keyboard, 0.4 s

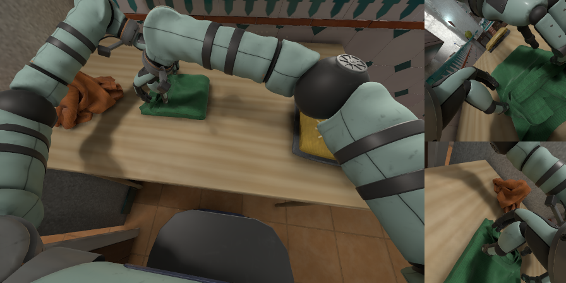R -177 349 299, 5 100 -1, -98 5 20, 41, tips 13 12 104, 17 66 105, 3 66 105. L -162 352 418, 17 99 -3, -98 17 12, 41, tips 13 -13 105, 18 -66 105, 4 -66 105. Base. Head 8 48. Camera 1203, -4 91 42, 100 4 0

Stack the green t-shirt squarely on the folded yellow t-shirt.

R> d13 r20 w2 i1 j6 L> d12 r19 s5 i1 q1 j8 x1
